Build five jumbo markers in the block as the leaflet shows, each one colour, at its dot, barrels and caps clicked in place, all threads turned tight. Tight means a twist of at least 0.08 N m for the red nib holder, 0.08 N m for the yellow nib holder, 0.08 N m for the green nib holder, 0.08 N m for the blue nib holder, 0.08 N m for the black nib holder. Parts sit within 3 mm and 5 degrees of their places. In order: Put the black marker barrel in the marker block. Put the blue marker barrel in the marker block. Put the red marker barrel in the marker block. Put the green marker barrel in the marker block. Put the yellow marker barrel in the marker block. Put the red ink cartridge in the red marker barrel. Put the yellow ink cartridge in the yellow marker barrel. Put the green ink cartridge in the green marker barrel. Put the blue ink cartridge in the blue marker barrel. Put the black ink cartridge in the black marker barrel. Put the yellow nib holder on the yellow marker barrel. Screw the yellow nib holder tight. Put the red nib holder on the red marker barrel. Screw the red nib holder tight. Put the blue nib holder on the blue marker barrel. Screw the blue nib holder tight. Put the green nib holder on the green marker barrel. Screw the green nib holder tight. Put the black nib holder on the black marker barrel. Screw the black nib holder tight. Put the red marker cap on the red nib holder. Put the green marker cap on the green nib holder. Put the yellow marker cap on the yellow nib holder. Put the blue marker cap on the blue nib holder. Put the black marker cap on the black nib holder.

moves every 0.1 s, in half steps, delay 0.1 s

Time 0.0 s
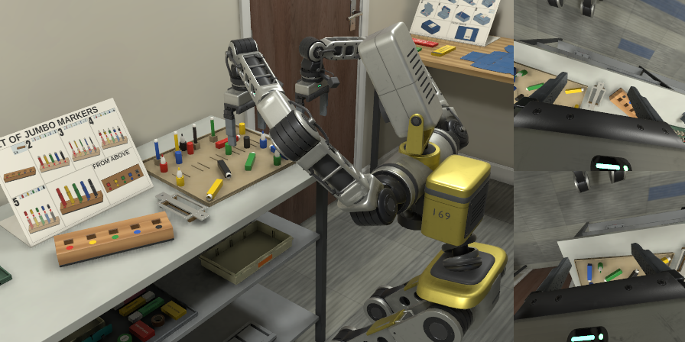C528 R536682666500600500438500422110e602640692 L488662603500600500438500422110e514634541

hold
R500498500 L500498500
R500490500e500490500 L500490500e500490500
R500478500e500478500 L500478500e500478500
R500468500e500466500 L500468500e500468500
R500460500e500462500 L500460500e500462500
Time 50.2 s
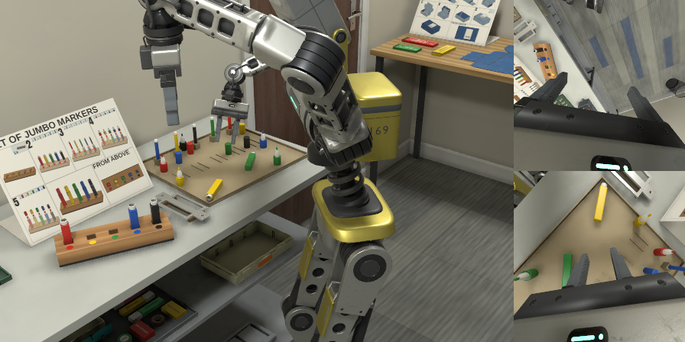C528 R471708692482587454403477494039e547631715 L456607514500600500512500401110e518578488

R575516581492528473500
R569520574495522479500e517500494
R554526553497514486500
R532528529
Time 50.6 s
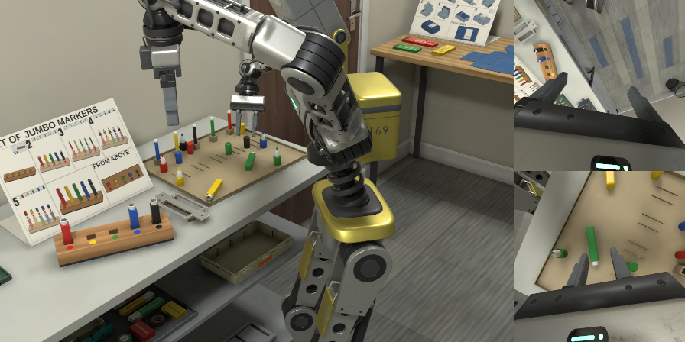C528 R487711709489587451401497516039e552629713 L456607514500600500512500401110e518579488

R515518511
R505506503501500498500
R500500500
R498500500500500500500
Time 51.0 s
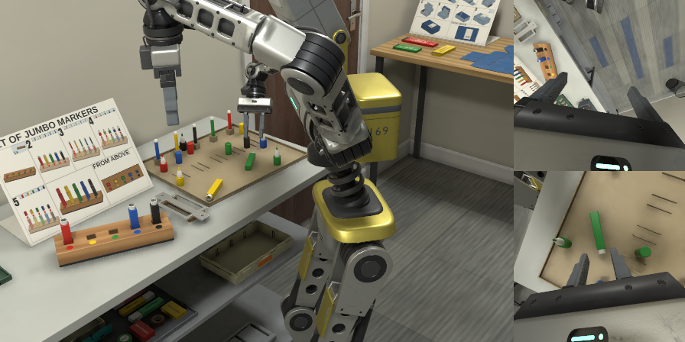C528 R491715713491586451402500518039e552630713 L456607514500600500512500401110e518579488

hold
hold
R497516488
R494534477
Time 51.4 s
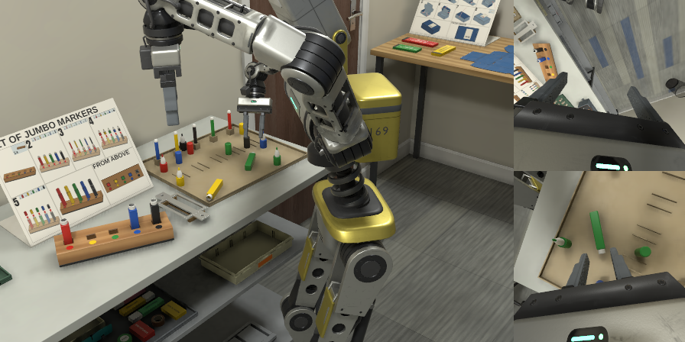C528 R491715713491586451402500518039e552630713 L456607514500600500512500401110e518579488

R493544471
R493548471
R494544475
R495536479
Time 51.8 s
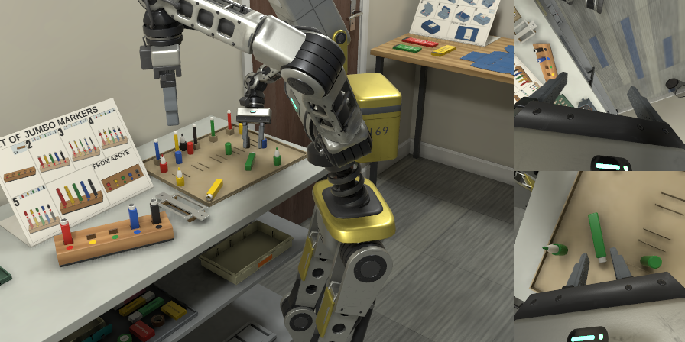C528 R490723708491586450402500518039e548632714 L456607514500600500512500401110e518579488

R496526484
R500518490
R501510496
hold
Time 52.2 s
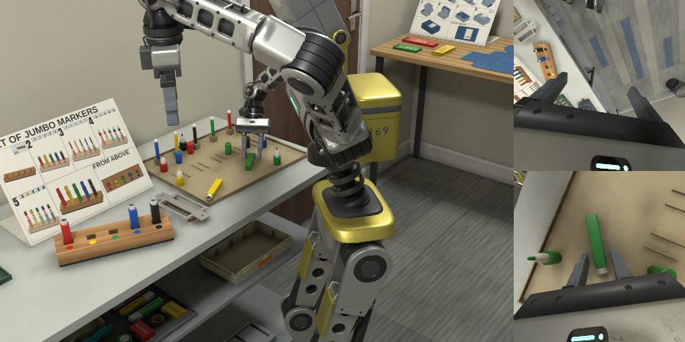C528 R489730704491586450402500518039e545633715 L456607514500600500512500401110e518579488

hold
R498498500502500500461
hold
R500500500
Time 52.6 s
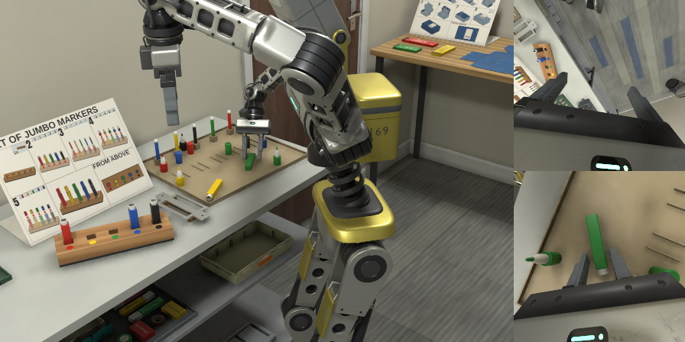C528 R489730704491587451402500518025e545633716 L456607514500600500512500401110e518579488

hold
hold
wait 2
R503472497
R506444490e536486489
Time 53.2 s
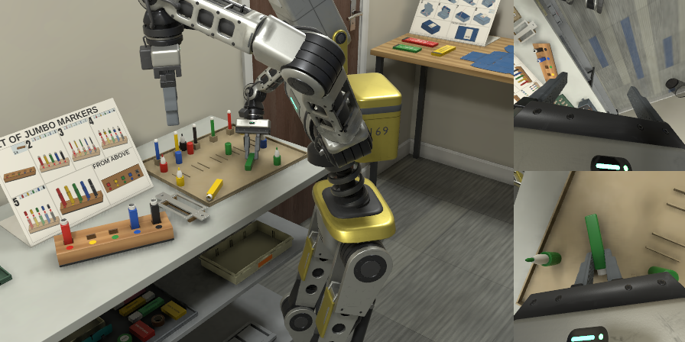C528 R489729704491587451402500518020e545633716 L456607514500600500512500401110e518579488

R516428472
R526428453
R527444450
R521462460
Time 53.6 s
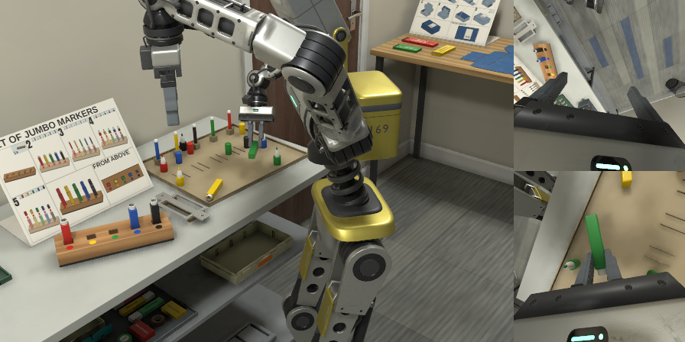C528 R493715697491587452402500519020e555627712 L456607514500600500512500401110e518578488

R511482479
hold
hold
R500500500
